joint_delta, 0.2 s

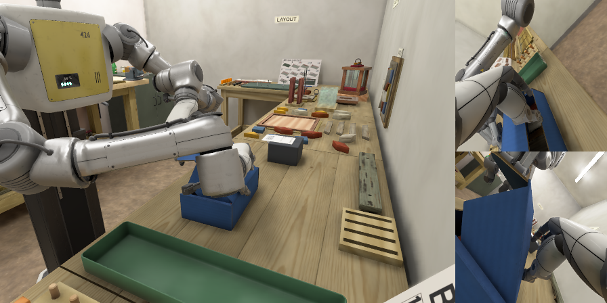R joints 52 27 -35 69 116 -70 -90, 681 1 90, 10 60 -79, -36 76 54, 48, tips 11 7 134, 17 96 135, 7 47 80, -11 44 71. L joints 44 32 -52 128 45 -74 -2, 523 -27 129, 28 -1 -96, -11 99 -4, 23, tips 14 -24 134, 16 -79 136, 7 -47 80, -11 -43 71. Torso joints 742. Base. Camera 903 -572 407, -39 84 -37, 90 43 0

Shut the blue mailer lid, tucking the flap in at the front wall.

R500500500500500501500499t500500500i499501500m500500500r500500500 L525504517522530472525501t500500500i501500500m500500500r500500500 B500500500
